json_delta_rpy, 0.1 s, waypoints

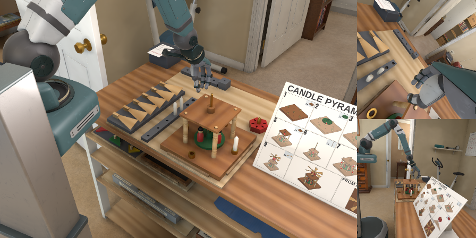R 541 -233 175, -17 -12 -98, 97 -21 -15, 24, tips 16 28 123, 24 66 125, 6 68 124. Base. Camera -418 -545 843, 72 30 -63, 38 -92 -1

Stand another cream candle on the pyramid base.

{"arm": {"position": {"x": 11.3, "y": 24.6, "z": -12.4}, "rotation": {"roll": -1.3, "pitch": 0.6, "yaw": 5.6}, "grip": 0.24, "thumb": {"thumb_x": -1.2, "thumb_y": -2.5, "thumb_z": 0.7}, "index": {"index_x": 0.2, "index_y": 0.9, "index_z": 0.6}, "middle": {"middle_x": 1.0, "middle_y": 1.8, "middle_z": 0.5}}}
